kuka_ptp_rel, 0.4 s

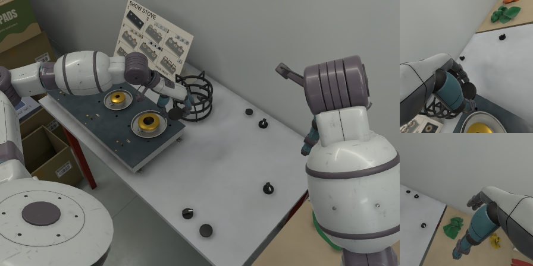R joints 136 36 -51 94 72 -115 48, 718 -171 582, 0 1 -100, 100 0 0, 119, tips 21 -14 152, 30 130 154, 6 130 155. L joints 125 78 -90 112 88 -54 4, 701 385 171, 3 0 -100, -86 50 -3, 51, tips 22 -19 153, 30 -90 155, 6 -90 155. Torso joints 363. Base. Camera 188 -366 1183, 40 48 -78, 77 -63 1

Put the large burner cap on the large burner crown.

R: PTP_REL {A1 -0.07, A2 0.03, A3 -0.03, A4 -0.10, A5 -0.03, A6 0.10, A7 -0.10}
L: PTP_REL {A1 -3.14, A2 9.46, A3 0.73, A4 2.53, A5 5.00, A6 1.78, A7 -10.48}
L: GRIP(36.1)
